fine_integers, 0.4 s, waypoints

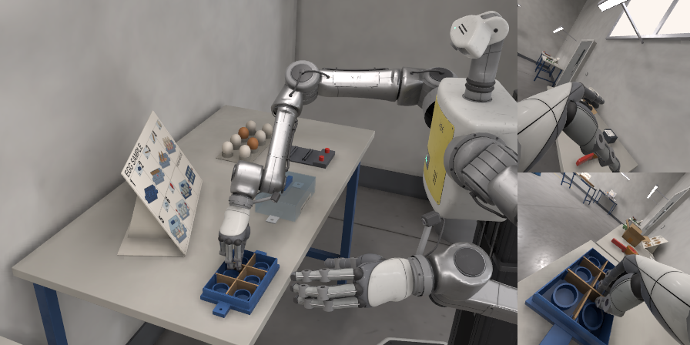R 622 153 36, 2 10 -100, 21 97 10, 1, tips 17 41 134, 25 59 135, 7 58 136, -11 47 60. L 430 578 373, 89 -37 -26, -44 -86 -27, 104, tips 9 10 133, 25 -112 135, 7 -113 135, -11 -113 131. Base. Camera 460 1280 936, 8 -87 -48, -100 -10 1
62194,15302,3587,3347,31086,1526,110,1702,4109,13380,2496,5922,13534,693,5756,13561,-1115,4691,6029,42975,57837,37277,23074,-8103,18641,10370,877,989,13310,2491,-11247,13484,651,-11256,13531,-1137,-11320,13130,0,0,0

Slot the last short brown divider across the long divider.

62204,15297,3546,3345,31087,1526,1622,1595,3257,13362,2507,6552,13530,700,6585,13466,-1115,4391,6629,43002,57824,37276,23078,-8107,18639,10370,877,986,13311,2493,-11248,13484,650,-11251,13532,-1137,-11319,13130,-3,6,-2
